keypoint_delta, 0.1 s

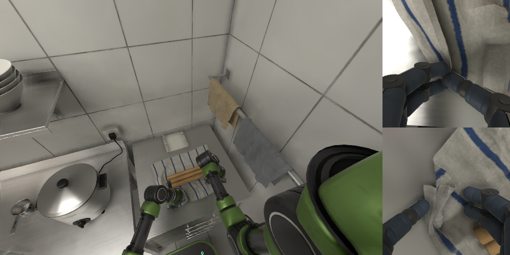R 134 893 374, -2 100 0, -98 -2 21, 38, tips 0 -28 145, 12 27 146, -12 27 147. L -80 893 251, 0 100 1, 94 0 33, 0, tips 0 6 142, 12 -6 144, -12 -7 145. Base. Head -20 48. Camera 1183, 0 74 67, 100 0 0

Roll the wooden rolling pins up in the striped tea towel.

R501501500479499505521500496t500513496i500490498m500490498 L500500500t500492496i500506497m500507497 B500500500
